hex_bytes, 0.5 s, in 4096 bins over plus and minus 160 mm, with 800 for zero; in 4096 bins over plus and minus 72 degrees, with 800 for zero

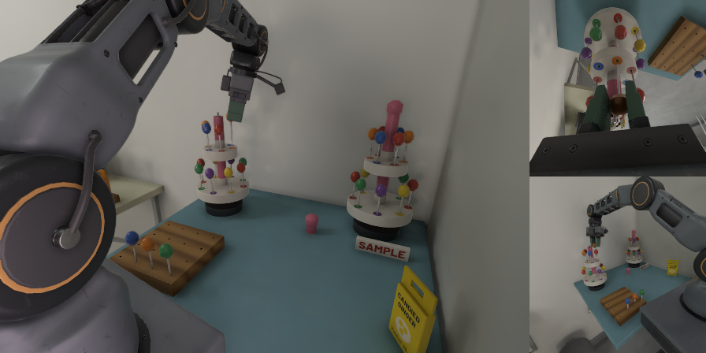R -81 107 730, -24 97 -2, 11 1 -99, 22. Base. Camera 385, 0 36 93, 100 1 0

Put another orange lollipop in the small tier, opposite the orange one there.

81F80D8948117FF7FCD3C800800800
